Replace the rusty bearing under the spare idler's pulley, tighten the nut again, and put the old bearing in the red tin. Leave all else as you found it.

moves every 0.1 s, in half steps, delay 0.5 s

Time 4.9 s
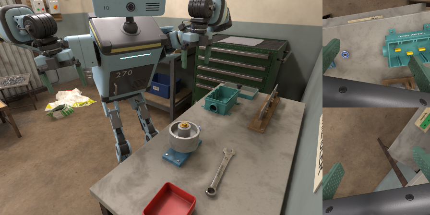C530 R412572413517599501598483514110e334527448 L536562448500600499586500551110e575526512

R510516513509498492500e499562477
R516516513508494492500e504560472
R521514513507492495500e512552467
R525512513506490498500e519548462
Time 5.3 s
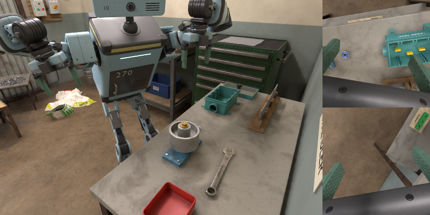C530 R409575415525597506596475508110e329541447 L536562448500600499586500551110e575526512

R530510514504488498500e524546459
R532508515502486499500e530536457 Le500500500
R532506515501484502500e531528456
R533502516500484504500e539520453 Le500500500
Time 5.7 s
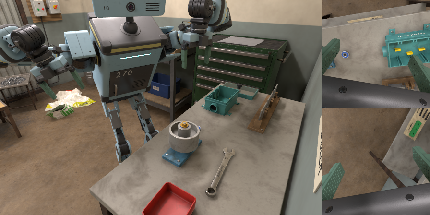C530 R412579417531594512594468509110e329553441 L536562448500600499586500551110e575525512

R532500515498484505500e540512455
R530498514496484506500e539502459
R528496514494484507500e540498461
R525496513492486508500e542490465
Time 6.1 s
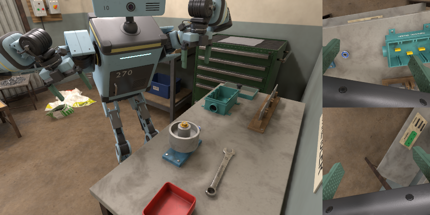C530 R418581420530594517593467517110e335561432 L536562448500600499586500551110e575525512

R522496510491486510500e538490467
R521492509491488510500e541480469
R519492509491490510500e538478473
R517494508489490511500e536476476
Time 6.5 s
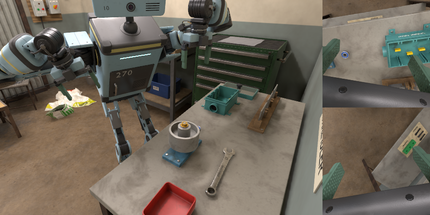C530 R424581423525595519592471528110e342563425 L536562448500600500586500551110e575526512

R511494506489490511500e533478480
R510492504491492508500e528478484
R508494503491494508500e523478488 Le500500500
R507494501491494508500
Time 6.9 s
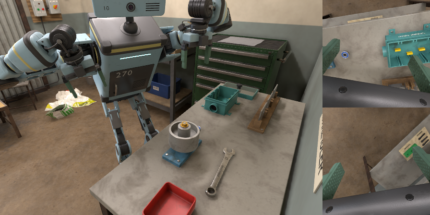C530 R429579425515598514590481539110e353559416 L536562448500600499586500551110e575525512

R505494502492494508500e520482491
R505496502493496505500
R503496501495498504500
R503498501497498503500e504488498
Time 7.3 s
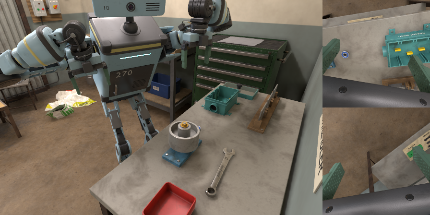C530 R432578427506600507588491546110e359554412 L536562448500600499586500551110e575525512

hold
hold
hold
hold
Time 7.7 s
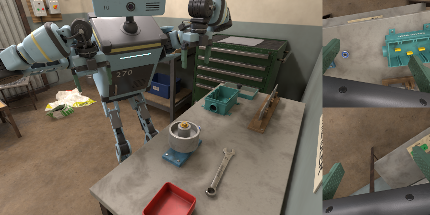C530 R433577427501600501587498550110e363551411 L536562448500600499586500551110e575525512

B502499501
B509496504
R499500498 B519491509
B531485515
